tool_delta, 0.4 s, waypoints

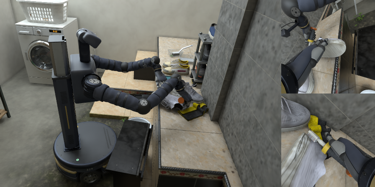R 350 834 1204, -12 99 -1, 96 12 -27, 0, tips 65 96 78, 21 41 87, 5 38 82, -11 37 74, -29 41 60. L 186 810 1384, 1 100 -8, -46 8 89, 31, tips 55 -104 74, 27 -145 95, 5 -155 97, -17 -146 96, -40 -123 85. Base. Camera 1564, 3 53 85, 100 -6 0

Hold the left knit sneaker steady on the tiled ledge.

R500501499503499500500t499499502i500500496m500501497r500501498l500500499 L501501507496502500498t500500500i498502502m499502505r501507508l500500500
